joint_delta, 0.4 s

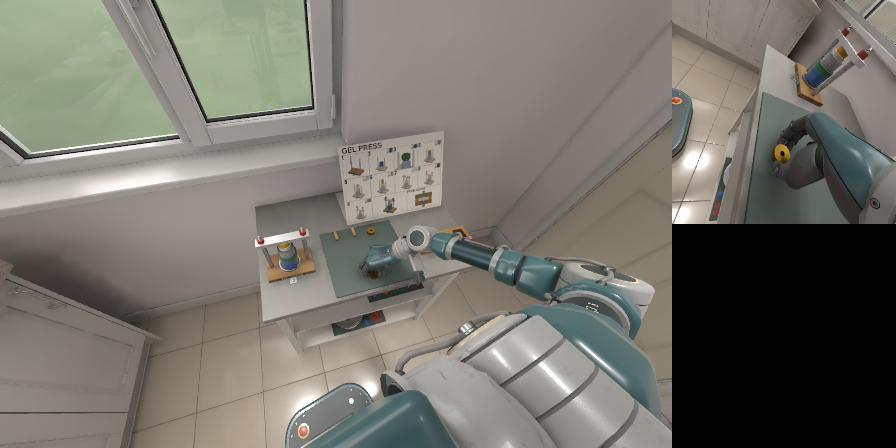R joints -6 65 -24 96 97 -42 -65, 384 -310 29, 0 1 -100, 53 85 1, 23, tips 16 31 123, 23 69 125, 6 68 125, -10 40 62, -21 40 56. Torso joints 801. Base. Head -26 51. Camera 120 -39 736, 56 -27 -78, -44 -90 0

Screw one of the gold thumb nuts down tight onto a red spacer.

R480552526553517503539485t500513497i499493498m500493498r500501495l500501497 B500500500 E500500
